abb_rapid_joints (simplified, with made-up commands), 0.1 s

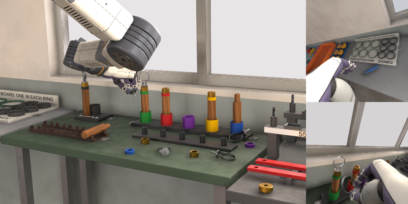R joints 4 49 -23 98 -16 -89 127, 492 -536 940, 43 -35 -83, -9 -94 34, 3, tips 15 33 124, 16 57 126, 6 44 67, -10 41 59, -22 40 54. L joints 56 4 -45 93 17 -103 46, 609 -5 1147, 0 0 -100, -100 0 0, 96, tips 15 12 123, 21 -106 124, 4 -106 125, -13 -107 122, -28 -104 102. Torso joints 843. Base. Camera -955 -277 1220, 95 -21 -22, -23 -97 -3
T_ROB_R: MoveAbsJ [4.5,48.9,-23.4,98.4,-15.9,-89.0,126.9], v10, fine, tool0;
T_ROB_R: g_MoveTo 2.9;
T_ROB_R: Set_thumb [15.4,32.8,124.5];
T_ROB_R: Set_index [16.1,57.2,125.5];
T_ROB_R: Set_middle [6.5,44.1,66.6];
T_ROB_R: Set_ring [-9.6,41.4,58.6];
T_ROB_R: Set_little [-21.5,40.4,53.6];
T_ROB_L: MoveAbsJ [56.1,4.1,-44.8,92.6,16.7,-103.1,46.4], v10, fine, tool0;
T_ROB_L: g_MoveTo 96.0;
T_ROB_L: Set_thumb [15.0,12.0,123.1];
T_ROB_L: Set_index [21.1,-105.6,124.2];
T_ROB_L: Set_middle [4.0,-106.2,125.3];
T_ROB_L: Set_ring [-12.6,-106.9,121.5];
T_ROB_L: Set_little [-28.2,-104.4,102.2];
Set_torso [843.0];
Set_base [0.0,0.0,0.0];

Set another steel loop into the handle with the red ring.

T_ROB_R: MoveAbsJ [1.9,48.3,-20.2,98.9,-19.6,-89.3,134.9], v150, fine, tool0;
T_ROB_R: g_MoveTo 0.0;
T_ROB_R: Set_thumb [16.0,37.5,123.3];
T_ROB_R: Set_index [16.9,51.8,123.8];
T_ROB_R: Set_middle [6.4,44.1,66.7];
T_ROB_R: Set_ring [-9.6,41.5,58.5];
T_ROB_R: Set_little [-21.3,40.4,53.8];
Set_base [0.0,0.1,0.0];
